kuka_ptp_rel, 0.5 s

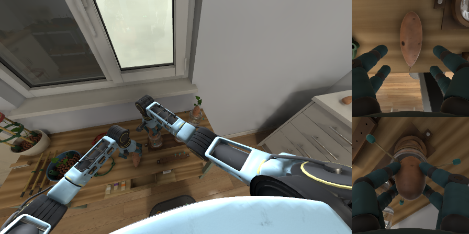R joints 45 -12 -36 52 18 -95 -6, 525 12 168, -1 0 -100, 75 67 -1, 24, tips 19 -21 131, 19 20 130, -19 21 130, -19 -21 130. L joints 28 27 -50 90 38 -88 127, 448 151 99, 2 0 -100, -10 -100 0, 66, tips 18 41 131, 19 -41 131, -19 -41 131, -19 41 131. Torso joints 833. Base. Camera 128 -19 766, 60 -17 -78, -27 -96 0

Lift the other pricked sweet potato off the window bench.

R: PTP_REL {A1 0.02, A2 -0.02, A3 0.01, A4 -0.05, A5 -0.01, A6 0.02, A7 -0.01}
R: GRIP(9.0)
L: GRIP(65.5)
